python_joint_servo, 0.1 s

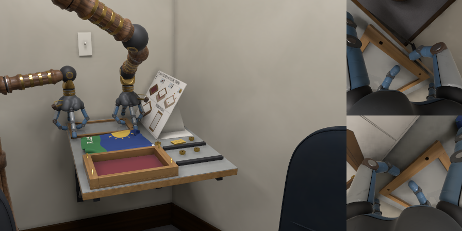R joints 36 63 -107 63 71 -64 -92, 751 -266 12, 0 0 -100, -60 80 0, 40, tips 0 -30 163, 143 0 160, 0 30 163, -143 0 160. L joints 16 22 -60 85 19 -96 -9, 575 -28 11, 0 0 -100, -60 80 0, 41, tips 0 30 163, 141 0 162, 0 -30 163, -142 0 161. Torso joints 504. Base. Camera -886 -980 587, 92 26 -29, 28 -96 1
right.servo_j([0.628, 1.103, -1.861, 1.092, 1.243, -1.118, -1.601])
right.gripper.move(0.040)
right.move_thumb(0.000, -0.030, 0.163)
right.move_index(0.143, 0.000, 0.160)
right.move_middle(0.000, 0.030, 0.163)
right.move_ring(-0.143, 0.000, 0.160)
left.servo_j([0.274, 0.379, -1.053, 1.484, 0.329, -1.670, -0.150])
left.gripper.move(0.041)
left.move_thumb(0.000, 0.030, 0.163)
left.move_index(0.141, 0.000, 0.162)
left.move_middle(0.000, -0.030, 0.163)
left.move_ring(-0.142, 0.000, 0.161)
torso.move(0.504)
base.move(0.000, 0.000, 0.000)

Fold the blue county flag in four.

right.servo_j([0.632, 1.108, -1.860, 1.102, 1.243, -1.124, -1.597])
right.move_thumb(0.000, -0.030, 0.162)
right.move_index(0.146, 0.000, 0.157)
right.move_ring(-0.145, 0.000, 0.158)
left.servo_j([0.275, 0.379, -1.052, 1.495, 0.330, -1.680, -0.149])
left.move_index(0.146, 0.000, 0.157)
left.move_middle(0.000, -0.030, 0.164)
left.move_ring(-0.145, 0.000, 0.158)
